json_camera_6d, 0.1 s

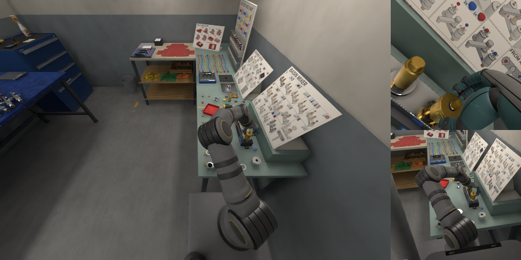R 330 22 798, 0 64 77, 100 6 -5, 31, tips 11 17 104, 20 61 105, 4 59 105. Base. Head 0 50. Camera 1516, 0 -64 -77
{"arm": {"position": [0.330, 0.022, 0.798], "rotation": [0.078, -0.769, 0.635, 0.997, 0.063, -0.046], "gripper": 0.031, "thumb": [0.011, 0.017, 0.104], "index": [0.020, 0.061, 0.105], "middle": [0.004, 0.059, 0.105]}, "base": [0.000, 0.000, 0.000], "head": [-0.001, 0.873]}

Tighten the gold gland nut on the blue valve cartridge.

{"arm": {"position": [0.328, 0.021, 0.799], "rotation": [0.077, -0.765, 0.640, 0.997, 0.061, -0.047], "gripper": 0.016, "thumb": [0.015, 0.036, 0.100], "index": [0.019, 0.050, 0.103], "middle": [0.005, 0.051, 0.103]}, "base": [0.000, 0.000, 0.000], "head": [-0.001, 0.873]}
